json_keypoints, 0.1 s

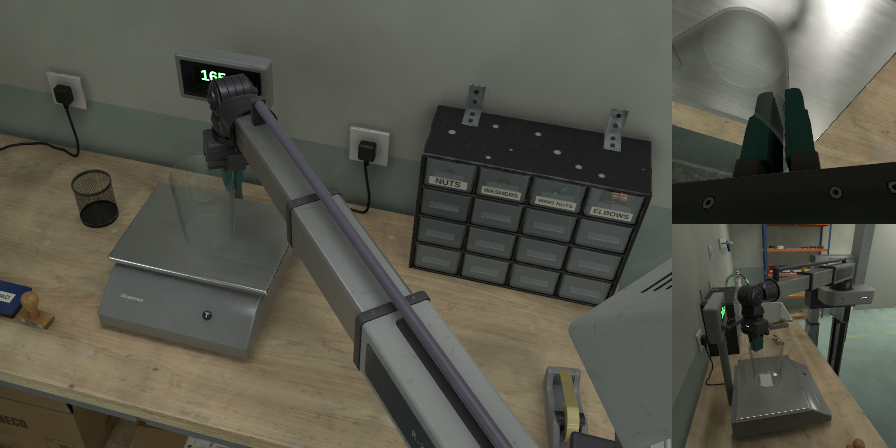R 602 -600 227, 6 4 -100, -83 -55 -7, 7. Base. Camera 128 422 1166, 19 -70 -69, -96 -27 2
{"arm": {"points": [595.0, -604.4, 346.8, 613.2, -592.3, 228.1, 591.0, -607.0, 226.2]}, "base": [0.0, 0.0, 0.000]}

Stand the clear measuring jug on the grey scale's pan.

{"arm": {"points": [595.8, -605.6, 345.8, 622.7, -587.7, 227.8, 583.1, -613.9, 224.4]}, "base": [0.1, 0.0, 0.000]}
